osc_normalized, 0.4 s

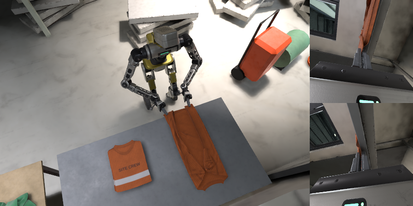R 501 -130 801, 97 22 5, 5 1 -100, 4. L 499 89 801, 98 -20 5, 5 -1 -100, 4. Base. Camera 1161 -416 2430, -44 12 -89, 34 94 -4

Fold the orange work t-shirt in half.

[-0.034, -0.005, 0.097, 0.001, 0.134, -0.007, 1.00, -0.029, 0.007, 0.092, 0.000, 0.125, -0.001, 1.00, 0.000, 0.000, 0.000]
